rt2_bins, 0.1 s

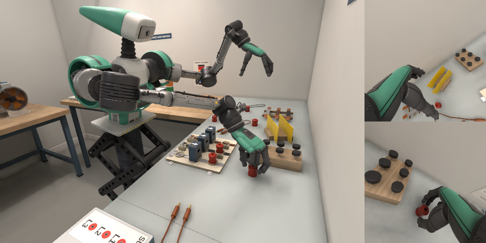R 635 -95 834, 1 -1 -100, 97 -26 1, 39, tips 15 20 124, 24 74 125, 7 74 125, -10 41 66, -21 39 59. L 565 249 1087, 0 0 -100, -100 0 0, 96, tips 15 12 123, 21 -106 124, 4 -106 125, -13 -107 122, -28 -104 102. Base. Camera 718 -676 1216, -47 81 -36, 87 49 -6

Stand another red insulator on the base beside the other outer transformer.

0 128 128 128 128 128 128 168 128 132 128 128 124 128 127 123 128 128 128 128 128 128 128 128 128 128 128 128 128 0 128 128 128 128 128 128 128 128 128 128 128 128 128 128 128 128 128 128
